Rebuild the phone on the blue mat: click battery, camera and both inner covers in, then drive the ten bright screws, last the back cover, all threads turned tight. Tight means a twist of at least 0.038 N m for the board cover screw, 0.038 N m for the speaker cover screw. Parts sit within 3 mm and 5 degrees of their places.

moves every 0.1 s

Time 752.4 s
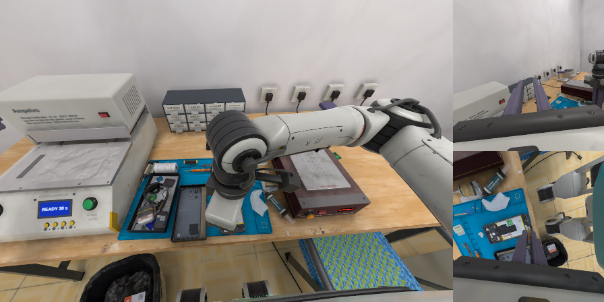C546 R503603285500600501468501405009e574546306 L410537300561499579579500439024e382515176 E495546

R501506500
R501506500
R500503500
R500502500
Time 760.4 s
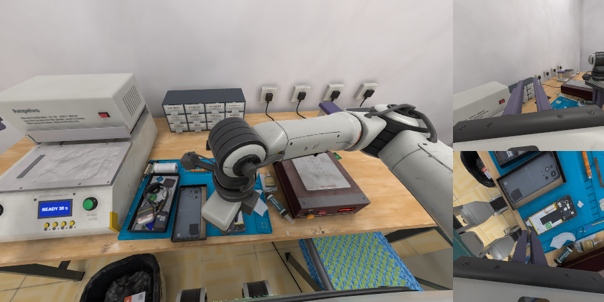C546 R504605285500600500552500586009e575548306 L410537300561499579579500439024e382515176 E495546

R500502499499560500500e503499500
R500502499500560500500
R500502499500559500500
R500502499499559500500
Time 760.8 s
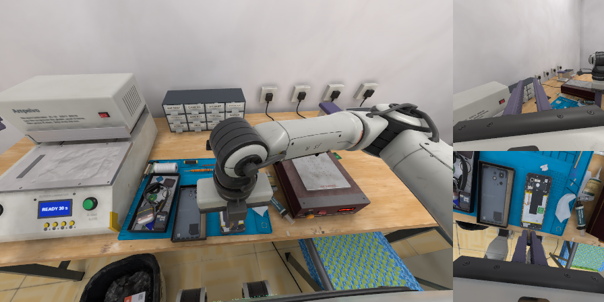C546 R504605285499600500599501513009e576548306 L410537300561499579579500439024e382515176 E495546

R500502499499556500500
R500502499499535500500
R500502499500513500500
hold
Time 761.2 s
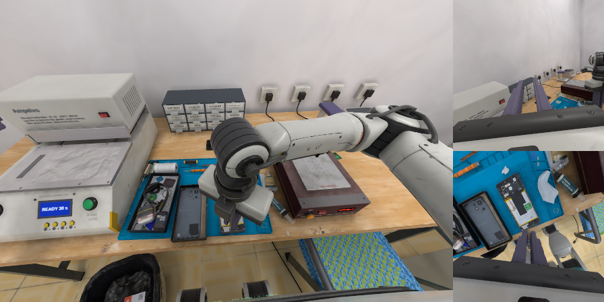C546 R504605284499600500587501451009e576549306 L410537300561499579579500439024e382515176 E495546

hold
R499500500
R499499500499496500500
R499499500499476500500
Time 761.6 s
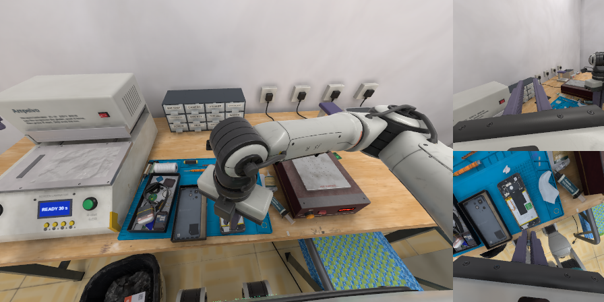C546 R504605284499600500589501454009e576548306 L410537300561499579579500439024e382515176 E495546

R500499500500454500500
R500499500500444500500
R501500500500442500500
R501500500500441500500
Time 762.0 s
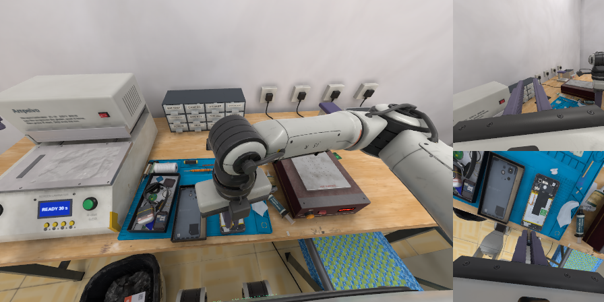C546 R504605284500600499592501540009e575548306 L410537300561499579579500439024e382515176 E495546

R500500500500441500500
R500500500500442500500
R500500501500442500500
R500500501500441500500
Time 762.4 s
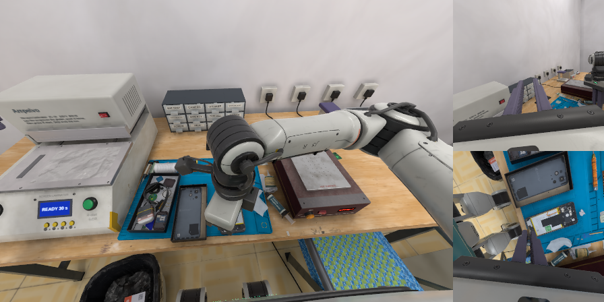C546 R504605285501600499527501596009e575547306 L410537300561499579579500439024e382515176 E495546

R500500500500442500500
R500500500500442501500
R500500501500441500500
R500500501500441500500
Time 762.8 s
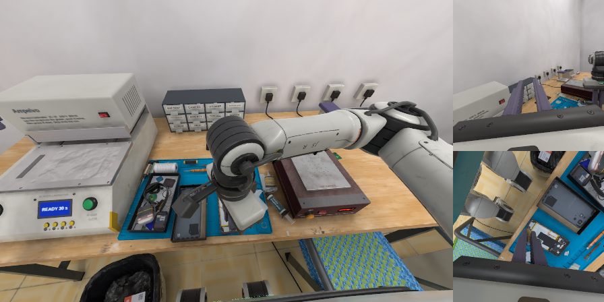C546 R504605285501600500442501581009e575547306 L410537300561499579579500439024e382515176 E495546

R500500500500442500500
R500500500500442500500
R500500500500442500500
R499500500500442500500
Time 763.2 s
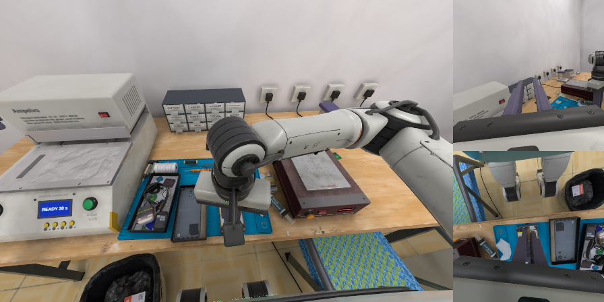C546 R504605285500600501401500517009e575547306 L410537300561499579579500439024e382515176 E495546

R499500499500441500500
R500500499500441500500
R500500500500442500500
R500500500500442500500
